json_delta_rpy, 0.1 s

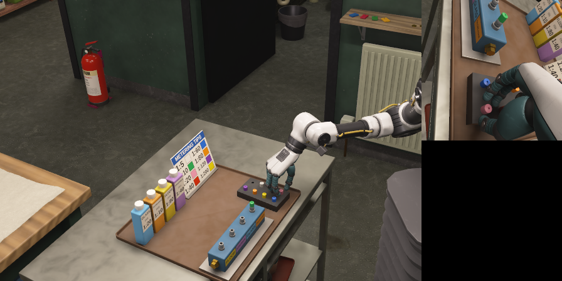R 397 -335 46, 0 0 -100, 90 44 0, 21, tips 15 28 124, 24 65 126, 6 64 126, -10 40 66, -21 39 60. Base. Camera 614 1069 1198, 0 -83 -56, -100 4 -6

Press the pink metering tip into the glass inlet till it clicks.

{"arm": {"position": {"x": 0.3, "y": -0.4, "z": -0.6}}}
